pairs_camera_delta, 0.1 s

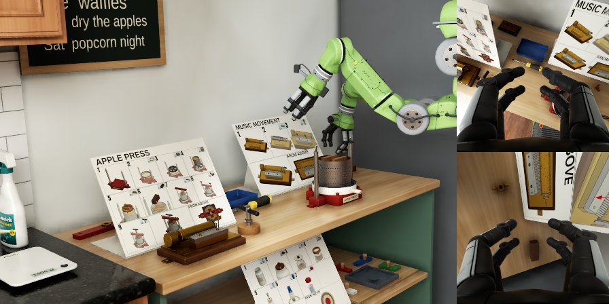R 430 -20 2483, -23 91 34, -62 -41 67, 50, tips 18 -33 147, 18 33 146, -18 33 147, -18 -33 147. L 215 -130 2019, -52 74 43, 47 -17 87, 27, tips 18 22 146, 18 -21 146, -18 -21 146, -18 21 147. Base. Camera 592, -4 -98 -19

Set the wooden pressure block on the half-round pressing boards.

R: position x=+29 y=+9 z=+50 rotation rx=-6.1 ry=+3.3 rz=-10.8 grip=-1 middle middle_x=+0 middle_y=+0 middle_z=+0 ring ring_x=+0 ring_y=+0 ring_z=+0 | L: position x=+0 y=+0 z=+0 grip=-1 thumb thumb_x=+0 thumb_y=+0 thumb_z=+0 index index_x=+0 index_y=+0 index_z=+0 middle middle_x=+0 middle_y=+0 middle_z=+0 ring ring_x=+0 ring_y=+0 ring_z=+0 | base forward=+0 left=+0 turn_left=+0.0
